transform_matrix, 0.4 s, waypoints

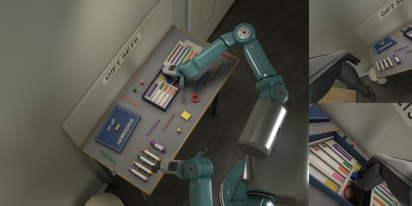R 604 -346 25, 2 -1 -100, 94 -35 2, 8, tips 15 30 124, 15 63 126, 7 45 63. L 471 188 325, 0 0 -100, -100 0 0, 96, tips 15 12 123, 21 -106 124, 4 -106 125. Base. Camera 350 541 1799, 15 -38 -91, -97 -23 -7
right matrix: 0.352 0.936 0.015 0.604 0.936 -0.352 -0.009 -0.346 -0.003 0.018 -1.000 0.025; gripper: 0.008; thumb: 0.015 0.030 0.124; index: 0.015 0.063 0.126; middle: 0.007 0.045 0.063
left matrix: 0.000 -1.000 0.000 0.471 -1.000 0.000 0.000 0.188 0.000 0.000 -1.000 0.325; gripper: 0.096; thumb: 0.015 0.012 0.123; index: 0.021 -0.106 0.124; middle: 0.004 -0.106 0.125
base: 0.000 0.000 0.000

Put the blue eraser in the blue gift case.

right matrix: 0.349 0.937 0.012 0.604 0.937 -0.349 -0.008 -0.346 -0.004 0.015 -1.000 0.024; gripper: 0.014; thumb: 0.015 0.026 0.124; index: 0.016 0.066 0.125; middle: 0.006 0.044 0.063
